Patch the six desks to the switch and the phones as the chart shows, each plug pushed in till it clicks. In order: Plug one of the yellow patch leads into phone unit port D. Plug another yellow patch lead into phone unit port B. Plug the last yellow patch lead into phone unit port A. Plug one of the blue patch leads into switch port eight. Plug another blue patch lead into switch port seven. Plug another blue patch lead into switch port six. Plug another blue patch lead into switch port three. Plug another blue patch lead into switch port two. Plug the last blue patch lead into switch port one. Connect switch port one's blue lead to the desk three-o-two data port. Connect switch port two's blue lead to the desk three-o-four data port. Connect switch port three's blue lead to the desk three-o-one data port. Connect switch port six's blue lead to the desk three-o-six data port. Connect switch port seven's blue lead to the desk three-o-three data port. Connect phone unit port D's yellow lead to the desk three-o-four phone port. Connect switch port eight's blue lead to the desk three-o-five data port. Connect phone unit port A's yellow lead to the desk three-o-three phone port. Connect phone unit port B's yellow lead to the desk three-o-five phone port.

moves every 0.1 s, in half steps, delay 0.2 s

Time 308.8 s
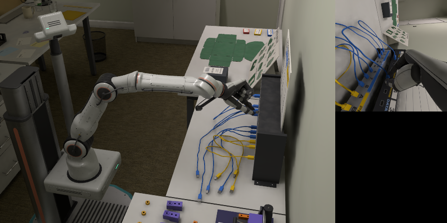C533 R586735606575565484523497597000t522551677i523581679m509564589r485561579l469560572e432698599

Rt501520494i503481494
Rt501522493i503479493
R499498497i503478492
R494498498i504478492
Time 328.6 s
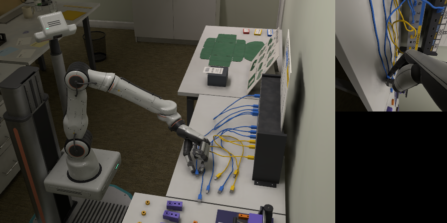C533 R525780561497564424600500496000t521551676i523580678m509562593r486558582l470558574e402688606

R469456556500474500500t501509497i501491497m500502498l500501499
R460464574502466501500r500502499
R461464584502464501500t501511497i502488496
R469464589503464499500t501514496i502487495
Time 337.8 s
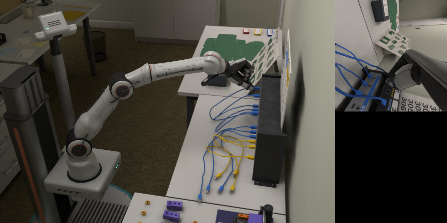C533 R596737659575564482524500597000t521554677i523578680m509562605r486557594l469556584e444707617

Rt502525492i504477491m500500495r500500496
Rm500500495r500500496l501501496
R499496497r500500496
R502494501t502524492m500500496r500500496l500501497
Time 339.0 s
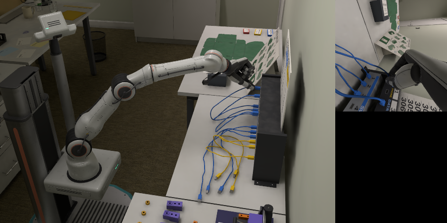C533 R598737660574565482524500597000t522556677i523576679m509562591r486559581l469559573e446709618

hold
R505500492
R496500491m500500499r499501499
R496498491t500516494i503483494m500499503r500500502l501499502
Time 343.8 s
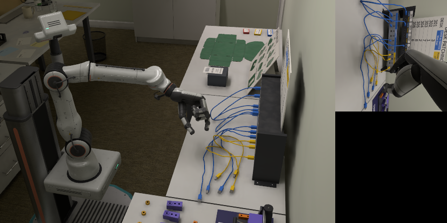C533 R527744581523565428596499529027t521533676i521600678m509562605r486557594l469556584e380687605

R489532394497532501500
R491536395498532499500
R496544402498530499500
R502556407497528501500
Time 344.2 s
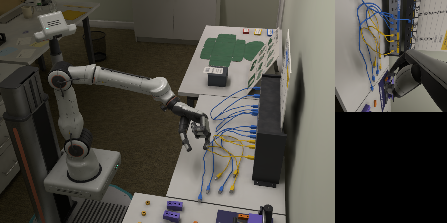C533 R524751558505565424600500506027t521533676i521600678m509562605r486557594l469556584e386687606

R508568413497524501500
R510572424497522501500
R510562443497516501500
R510544459498512499500
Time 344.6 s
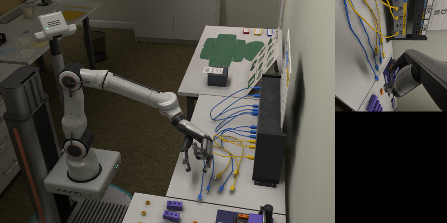C533 R523763539489565425599500486027t521533676i521600678m509562605r486557594l469556584e399687604

R505522477
hold
hold
R500498500498500499500
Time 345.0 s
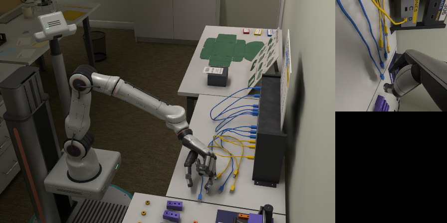C533 R524773530482565426597501477027t521533676i521600678m509562605r486557594l469556584e409689601

hold
hold
hold
R497498501
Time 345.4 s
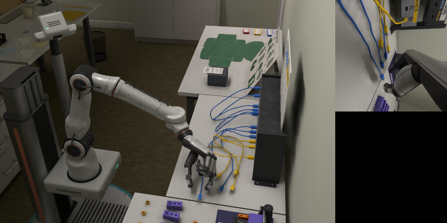C533 R525773530482565426597500477027t521533676i521600678m509562605r486557594l469556584e409689601

R498500496500498500500t500506500i500494500
R501506491500496500500t500511500i500490500
R503512488500496500500t501505499i501495499m500500499r500500499
R502514489500496500500t501500500i500498500m499500500r499500500
R501514491t500503500i500497500
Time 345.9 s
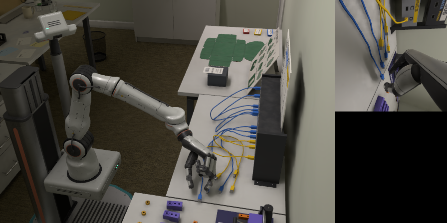C533 R525774529483565425598500478019t521538677i521595678m509562605r486557594l469556584e409689601

R500516493500498500500t500502501i500497501m500500501
R499518494t500504500i500497500
R498516496498498499500t500504499i500494499m500500499r501500500
R498516496t500502500i500499500m500499500
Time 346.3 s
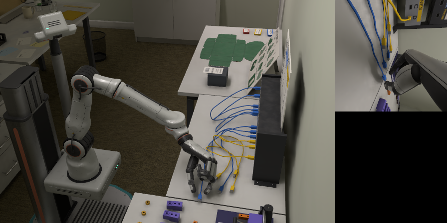C533 R526777527485564425598500480013t521542677i522591678m509562605r485557594l469556584e410690600

R498516499
R498512499m500500501
R500504500500500500500
Ri499502500
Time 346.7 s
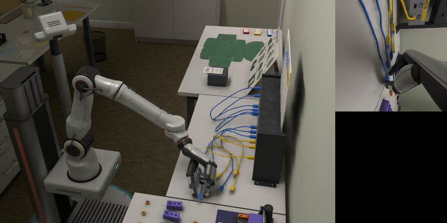C533 R525781526485564425598500481009t522544676i522588678m509561605r486557594l469556584e412690600

hold
R497502501
hold
Ri500502500
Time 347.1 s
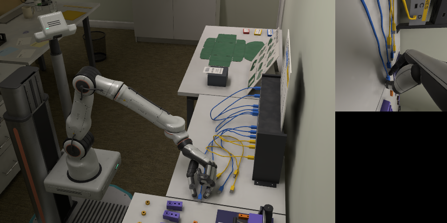C533 R526782526485564424598500481010t521544677i522588678m509562606r486557594l469556584e412690600

Rt501499500
R498500499t501501500i500501500
Rt500505500i500497500
hold
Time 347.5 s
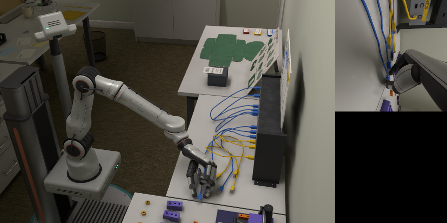C533 R525782526485564424598500481010t521544676i522589678m509562606r486557594l469556584e412690600

Rt500505500i500496500
Rt501504500i501495500
Rt501504500i501495500
Rt500504500i501494500
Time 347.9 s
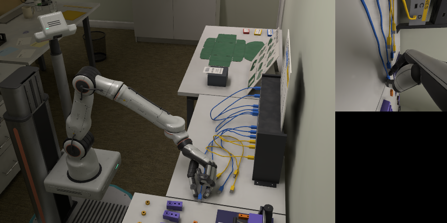C533 R526781526486564424598500481004t521549677i522587678m509562606r486557594l469556584e412690600

Rt500504500i501494500
Rt500504498i501493498m500500499
Rt501512496i502487495m500500496r500501496l501500497
Rt502519493i503480492m500499495r500500496l501501496
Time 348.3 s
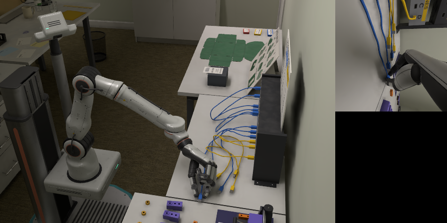C533 R526781526486564424598500481000t521552677i522584679m509562606r486557594l469556584e412690600

Rm500500495r500500496
Rt502520493i503481493m500500495r499500496l501501496
Rm500500495r499500496
Rm500500496r500501496l501501497
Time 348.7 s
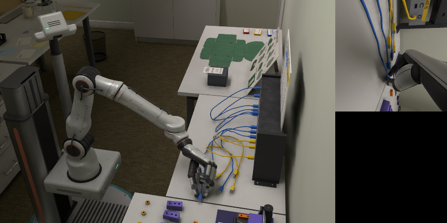C533 R526781526486564424598500481000t521553676i522582678m509562601r486557589l470557581e412690600

Rm500500496r500501496l500501497
R497492501m500500496r500501496l500501497
R497482501
R494466506502496501500t502515495i503484495m500500496r500501497l500501497
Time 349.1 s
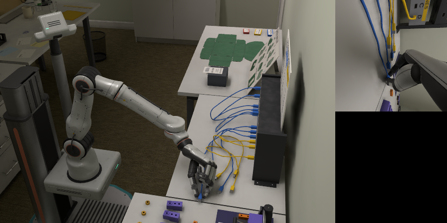C533 R525781526486564424598500481000t521553676i522582678m509562595r486558584l470558576e412690600

R488456511503490499500t501509497i501490497m500500496l500501497
R474456522506480499500m500501496r499502498
R462464530509472501500t502512497i502488496m500502498
R458470533509470501500t502514496i502486495r499502499
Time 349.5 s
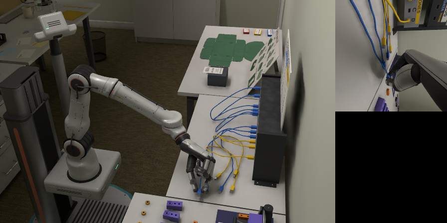C533 R524774528490565425599500487000t521553676i522583678m509563591r486559581l469559573e407689601

R464474531509472501500t502516495i503484494r500502499
R470478528509474501500t502519493i503482493
R479478525507476500500t502520493i503481493
R485480524507480500500
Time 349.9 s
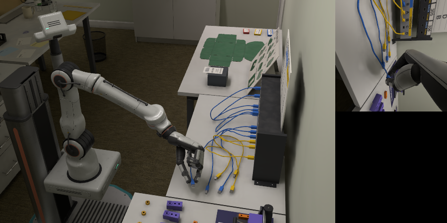C533 R517768535505569428600501509000t521553676i523582678m509564589r486561580l469559572e390687605

R488482523506482502500
R491482522506482502500
R494478525504480500500
R496476526503480502500
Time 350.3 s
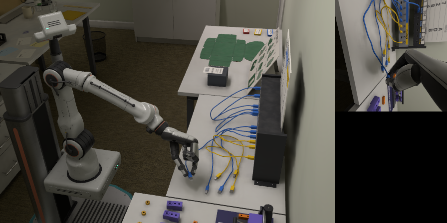C533 R514764541516571432597501524000t521553676i522582678m509564589r486561579l469559572e381687609

R496476528505478503500
R502470534506474502500
R506462542506470502500
R512458548505466503500
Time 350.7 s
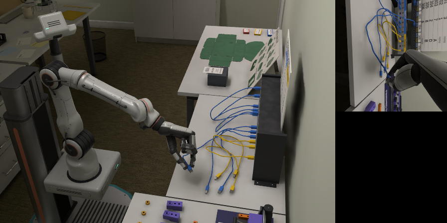C533 R514759547526573437592501540000t521553676i522582678m509564589r486561579l469559572e376688611

R516454550505464503500
R518452550506464502500
R518452550506462502500
R521456549505462503500
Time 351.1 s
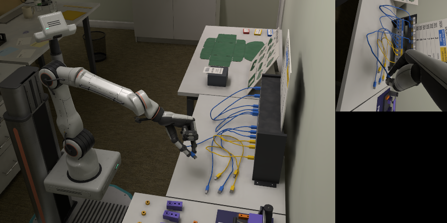C533 R517750558540575447579502561000t521553676i522582678m509564589r486561579l469559572e375688612

R527458548504464500500
R537460542503464499500
R550466537502464497500
R568476527500464493500
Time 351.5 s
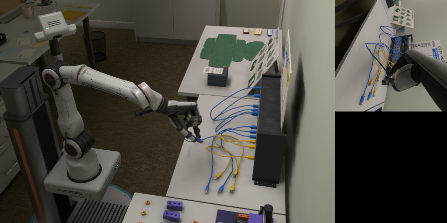C533 R523740569552576461560501580000t521553676i522582678m509564589r486561579l469559572e379687610

R584486518498466489500
R594496505497470486500
R596502497496474483500
R580504494496480483500
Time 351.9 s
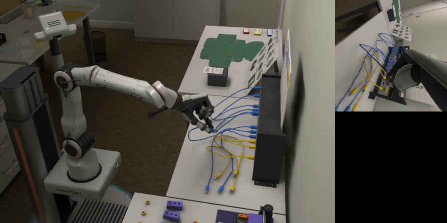C533 R540735575564572474538500593000t521553676i522582678m509564589r486561579l469559572e393687603

R555504495498486489500
R530500498498492492500
R510500499
Rt503517494i503482494
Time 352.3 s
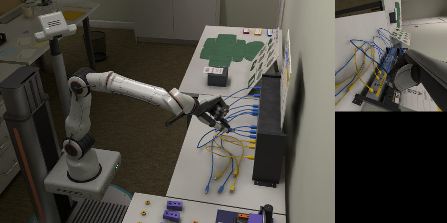C533 R556736574573566481525500597000t521553676i522582678m509564589r486561580l469559572e409690596

Rt503511496i502488496m500500499
Rt502508498i501492498
hold
hold
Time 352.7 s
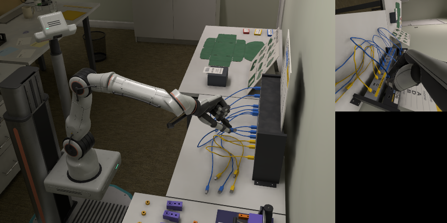C533 R556736574574565481524500597000t522553676i522583678m509565589r486561580l469559572e410690596

R500500500
hold
hold
R497498501
